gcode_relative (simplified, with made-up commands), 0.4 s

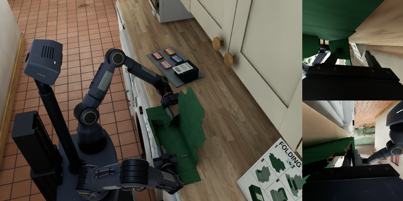R 402 -68 46, -2 98 -18, -100 -2 0, 9. L 554 127 49, 23 -91 -34, 97 24 0, 78. Base. Camera 233 -860 1164, 12 71 -69, 98 -21 -5

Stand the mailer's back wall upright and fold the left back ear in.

T1 G91 G1 X-0.2 Y0.1 Z-0.4 A0.1 B0.1 C-0.1 S0.1
T2 G91 G1 X4.1 Y-36.2 Z2.0 A-8.9 B-2.1 C-3.3 S61.4
